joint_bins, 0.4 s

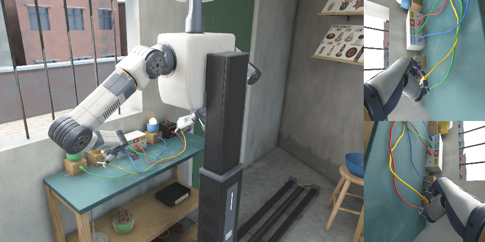R joints 6 70 -66 116 -30 -32 41, 371 -297 79, 47 -33 -82, 55 83 -2, 3, tips 17 33 107, 18 57 109, 7 45 62, -10 43 56, -22 42 51. L joints 6 59 -66 119 -24 -45 31, 372 235 77, 44 36 -82, -61 79 2, 2, tips 17 -34 107, 19 -57 109, 7 -45 63, -10 -43 56, -22 -42 51. Torso joints 840. Base. Camera -660 855 711, 63 -70 -34, -74 -67 1

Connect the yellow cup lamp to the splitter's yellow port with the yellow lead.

169 97 92 121 163 136 74 1 128 128 128 128 128 128 128 128 128 128 128 128 128 128 128 156 132 108 118 158 175 88 0 128 128 128 128 128 128 128 128 128 128 128 128 128 128 128 128 128 128 128
